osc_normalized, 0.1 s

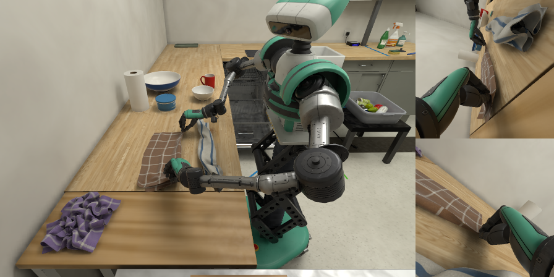R 487 -108 945, 49 0 -87, 87 1 49, 0, tips 13 39 125, 19 49 125, 3 49 126, -12 47 122, -28 49 109. L 484 246 948, 57 -22 -79, 0 96 -27, 0, tips 12 -38 125, 18 -51 125, 5 -48 126, -12 -47 122, -28 -49 109. Base. Camera 337 856 1557, 2 -82 -57, -100 -2 -1

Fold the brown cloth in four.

[-0.017, -0.003, -0.014, 0.000, 0.000, 0.000, 1.00, 0.000, 0.000, 0.000, 0.000, 0.000, 0.000, 0.000, 0.000, 0.000, 0.000, 0.000, 0.000, 0.000, 0.000, 0.000, -0.016, 0.000, -0.015, 0.000, 0.000, 0.000, 1.00, 0.000, 0.000, 0.000, 0.000, 0.000, 0.000, 0.000, 0.000, 0.000, 0.000, 0.000, 0.000, 0.000, 0.000, 0.000, 0.000, 0.000, 0.000]
